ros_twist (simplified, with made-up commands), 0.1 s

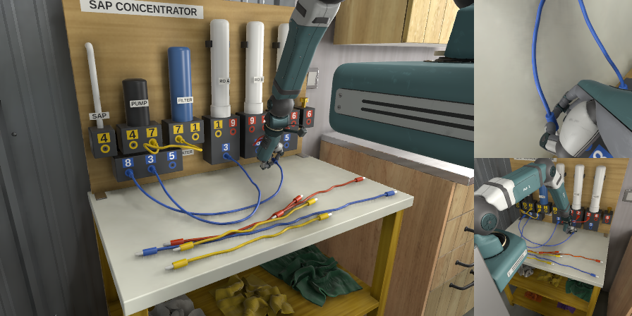R 681 -154 48, 38 -66 -65, 18 74 -65, 3, tips 18 34 106, 18 58 108, 7 45 62. Camera -136 478 404, 82 -48 -32, -51 -86 1

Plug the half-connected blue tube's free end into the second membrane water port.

twist: {linear: {x: 0.037, y: 0.065, z: 0.030}, angular: {x: -0.19, y: 0.23, z: 0.53}}
gripper: {position: 0.000}
thumb: {thumb_x: 0.002, thumb_y: 0.019, thumb_z: -0.010}
index: {index_x: 0.000, index_y: -0.011, index_z: -0.010}
middle: {middle_x: 0.000, middle_y: 0.000, middle_z: 0.000}
